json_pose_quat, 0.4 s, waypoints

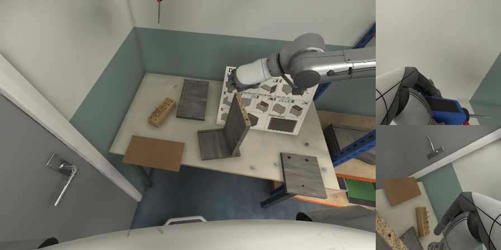R 563 -219 1138, 45 7 -89, -7 100 5, 6, tips 16 34 135, 17 66 135, 7 47 81, -11 44 71. L 808 12 1399, 28 60 -75, -96 21 -18, 35, tips 14 -24 133, 24 -75 136, 7 -75 136, -12 -71 131. Base. Head -5 56. Camera 127 -10 1585, 56 -5 -83, -9 -100 0
{"right": {"position": [0.563, -0.219, 1.138], "rotation": [0.232, -0.029, 0.972, 0.031], "gripper": 0.006, "thumb": [0.016, 0.034, 0.135], "index": [0.017, 0.066, 0.135], "middle": [0.007, 0.047, 0.081], "ring": [-0.011, 0.044, 0.071]}, "left": {"position": [0.808, 0.012, 1.399], "rotation": [0.322, -0.610, 0.709, 0.148], "gripper": 0.035, "thumb": [0.014, -0.024, 0.133], "index": [0.024, -0.075, 0.136], "middle": [0.007, -0.075, 0.136], "ring": [-0.012, -0.071, 0.131]}, "base": [0.000, 0.000, 0.000], "head": [-0.089, 0.976]}

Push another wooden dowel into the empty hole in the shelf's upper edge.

{"right": {"position": [0.614, -0.154, 1.087], "rotation": [0.228, 0.020, 0.973, 0.014], "thumb": [0.016, 0.035, 0.135], "index": [0.017, 0.065, 0.135], "middle": [0.007, 0.047, 0.080], "ring": [-0.011, 0.044, 0.070]}, "left": {"position": [0.811, 0.012, 1.397], "rotation": [0.321, -0.610, 0.709, 0.149], "gripper": 0.021, "thumb": [0.029, -0.084, 0.098], "index": [0.021, -0.038, 0.120], "middle": [0.006, -0.055, 0.129], "ring": [-0.012, -0.063, 0.129]}}
